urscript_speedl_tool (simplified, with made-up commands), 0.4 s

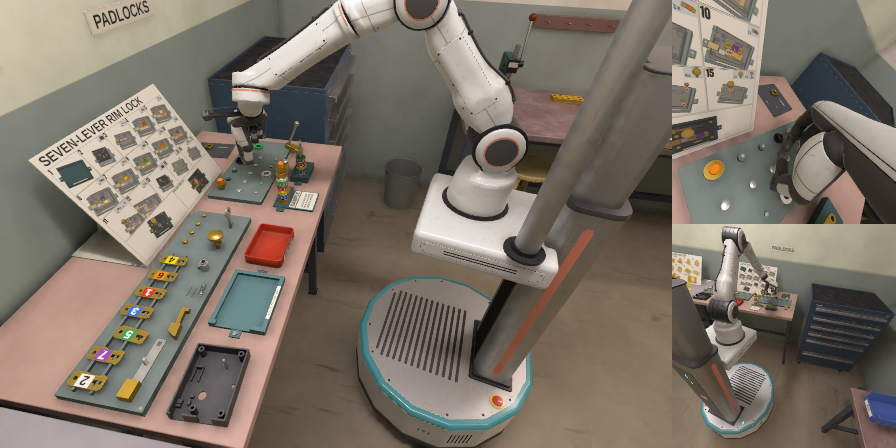R -260 566 957, 1 100 0, -40 1 92, 7, tips 25 45 154, 25 83 157, 9 63 91, -14 60 81, -31 59 73. Base. Camera 1443, 2 65 76, 100 -3 0

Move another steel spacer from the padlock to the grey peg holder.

speedl(in_tool([0.075, 0.032, 0.054, 0.00, 0.00, 0.00]), a=5)
rq_move(255)
set_thumb([0.000, 0.000, 0.000])
set_index([0.000, 0.000, 0.000])
set_middle([0.000, 0.000, 0.000])
set_ring([0.000, 0.000, 0.000])
set_little([0.000, 0.000, 0.000])
set_base([0.000, 0.000, 0.000])
